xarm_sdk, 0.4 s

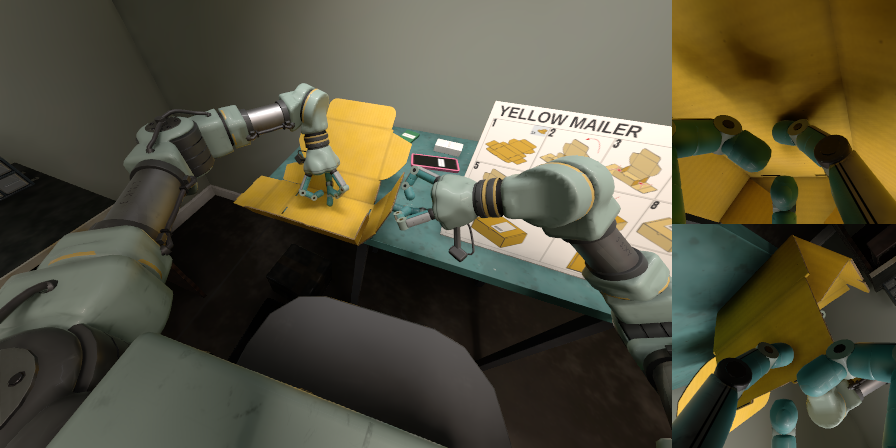R 453 0 116, 26 77 -58, -24 63 74, 9, tips 0 0 147, 16 9 108, -16 9 108. L 527 175 16, -26 -26 -93, 96 5 -29, 11, tips 0 -2 146, 17 -9 109, -17 -9 108. Base. Head 17 49. Camera 98 23 443, 63 19 -75, 30 -96 0
right.set_servo_cartesian([452.7, 0.3, 115.6, 128.1, 20.5, 176.9])
right.set_gripper_position(56)
right.move_thumb(0.0, -0.2, 146.6)
right.move_index(16.5, 9.4, 108.4)
right.move_middle(-16.4, 9.3, 108.1)
left.set_servo_cartesian([527.0, 174.5, 15.6, -162.8, 13.9, 97.1])
left.set_gripper_position(64)
left.move_thumb(0.0, -1.8, 145.6)
left.move_index(16.6, -9.2, 108.6)
left.move_middle(-16.8, -9.4, 108.0)
base.move(0.0, 0.0, 0.0)
head.move(17.2, 48.8)

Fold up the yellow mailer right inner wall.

right.set_servo_cartesian([477.6, 86.6, 118.4, 144.3, 34.6, 206.4])
right.set_gripper_position(59)
right.move_thumb(0.0, 0.9, 146.4)
right.move_index(16.5, 9.5, 108.3)
right.move_middle(-16.3, 9.3, 108.2)
left.set_servo_cartesian([525.7, 174.1, 4.1, -162.8, 13.9, 96.8])
left.set_gripper_position(157)
left.move_thumb(0.0, 25.2, 156.6)
left.move_index(16.5, -9.1, 108.7)
left.move_middle(-16.9, -9.5, 107.9)
